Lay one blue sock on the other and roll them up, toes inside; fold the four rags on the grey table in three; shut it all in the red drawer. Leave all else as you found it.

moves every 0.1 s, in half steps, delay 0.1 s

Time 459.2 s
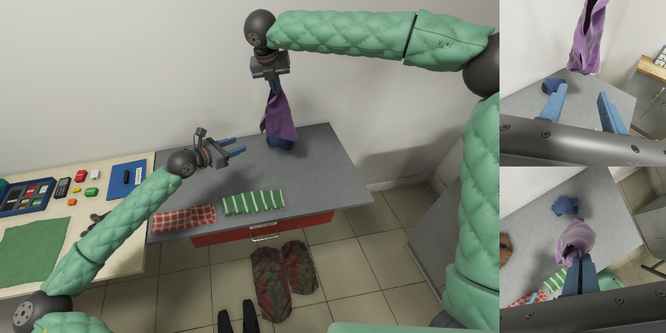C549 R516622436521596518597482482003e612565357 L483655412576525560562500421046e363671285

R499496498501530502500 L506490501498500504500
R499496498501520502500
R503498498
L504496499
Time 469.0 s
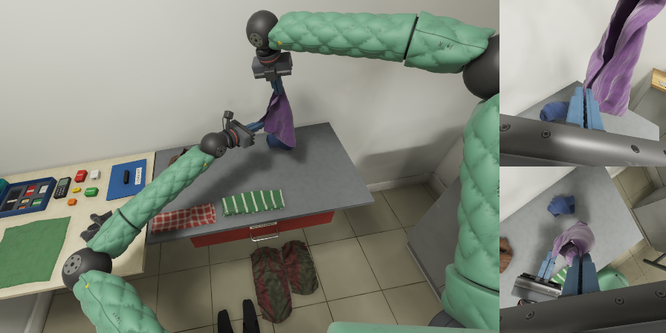C549 R518623436520597516597483481003e613566357 L503657440574517565566501425002e379671312

R514502496497472502500e517514518 L498494489497504507500
R515504497498472504500 L498494489499504506500
R514504496498472504500 L499496491499504506500
R516504494497472502500 L500496493497504507500
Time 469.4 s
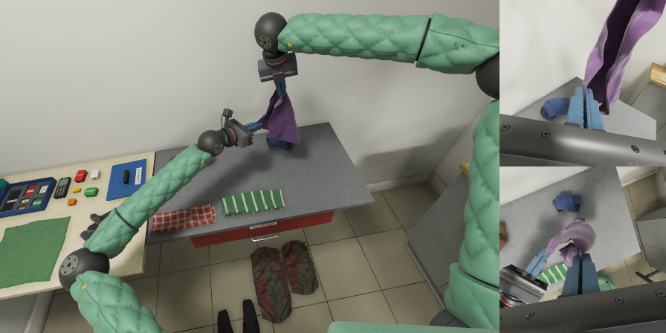C549 R521624435515597518599484501003e620567358 L501657438575521563564502423002e379669311

R515502497497472502500 L500494493497504507500
R515502497498474501500 L501494490499504506500
R514502496498474501500 L499494488496504505500
R517506493497472502500 L504492488496506508500
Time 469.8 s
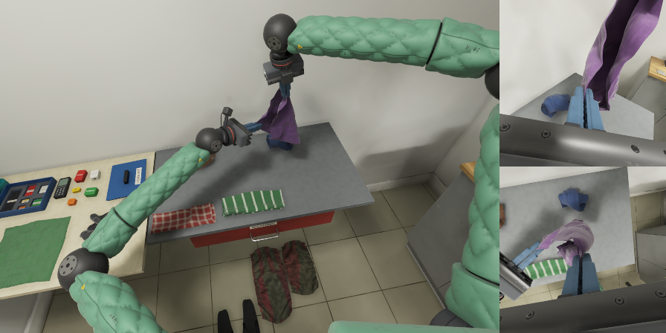C549 R523626435510598519596486522003e627570359 L501656437576526560562503421002e378669311

R526510495498472504500 L510492486495506511500
R528512496498472504500 L512492485495506511500
R527510494497474502500e525524512 L512490485496508512500
R527510494497474502500 L512490485496508512500
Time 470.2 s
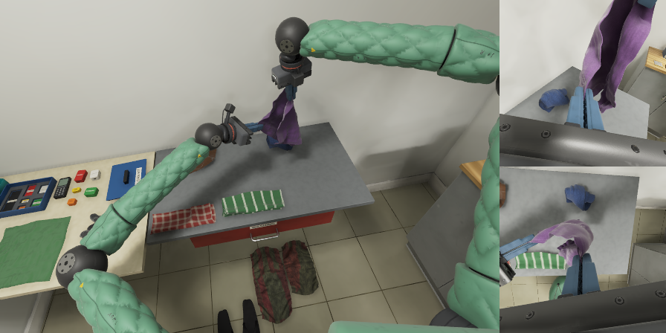C549 R528628434504598519590488543003e636575361 L502655434576533556558505418002e379666311

R524510493498474501500 L511492483495506511500
R526510495498472501500 L509492484493508512500
R524510493497472502500 L510490486493508512500
R527510494497474502500 L510492486495508511500
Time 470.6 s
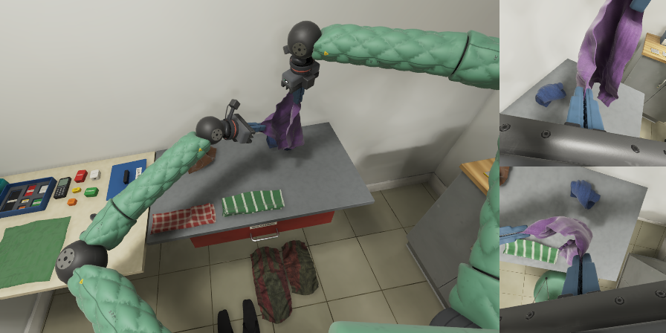C549 R534631433499598518579490560003e644579361 L504654431576542550552506415002e380662313

R527512494497472502500 L511492483495508511500
R524510493498472501500 L509490484495506511500
R524510493498472501500e521526510 L509490484495506511500
R527510489497474502500e522526507 L512492485494508513500
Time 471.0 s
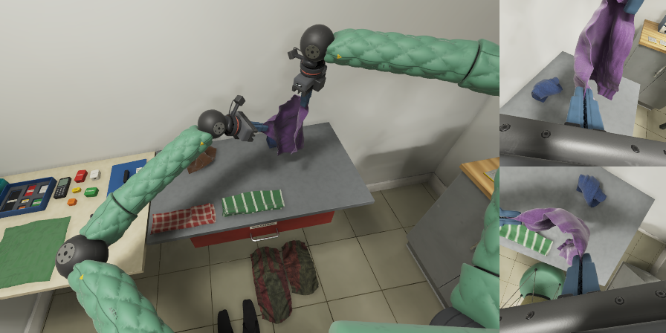C549 R539634433495599515565492575003e652585362 L506652428574550544548506412002e382658315

R531510489497474502500 L513490484494508513500
R532510491497472502500 L516490484494508513500
R532510491497472502500 L516492484494510513500
R531512489498472501500 L516490484494510513500
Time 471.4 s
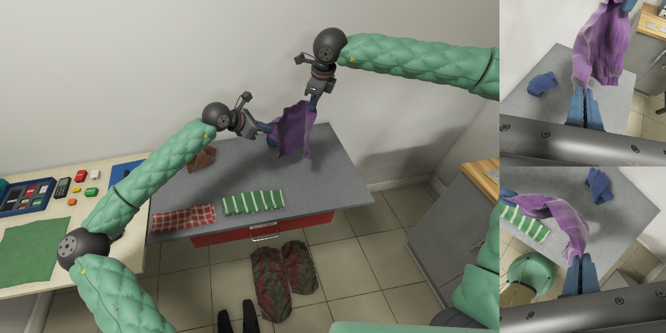C549 R546637431490599511548495587003e660590361 L510651425572559537541507409002e385653318

R531510489498472501500 L514490486493508512500
R528510488497474502500 L516492484494508513500
R528510488497474502500e521528506 L515492483493510514500
R531510489498472501500e519524504 L513490484493508514500
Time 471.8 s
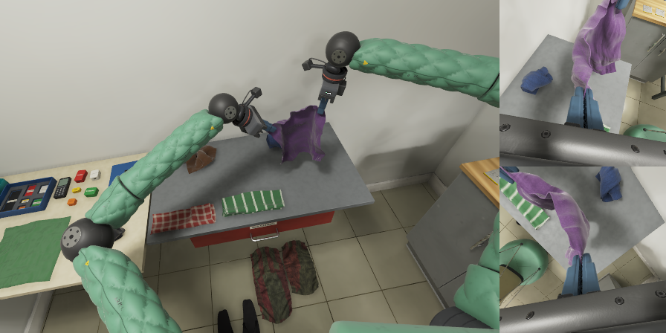C549 R553640429487599507529497596003e668597361 L513650422567568530535506406002e389648321

R531510489498472501500e521526503 L513490484494508513500
R532510486497474502500 L518492483493510514500
R532510483497474502500 L522492483491512516500
R535512484497472502500 L527490482491512518500
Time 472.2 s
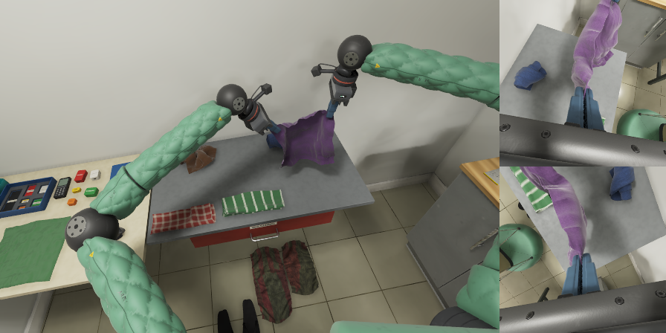C549 R561643427484599503509498600003e675602359 L517649419561576521527504404002e393642325

R534512482497472502500 L525492483492512520500
R534512482498474501500 L524492482492512517500
R531510484498476501500 L522490483493510514500
R517504489498484501500 L512494489495506511500e528482517
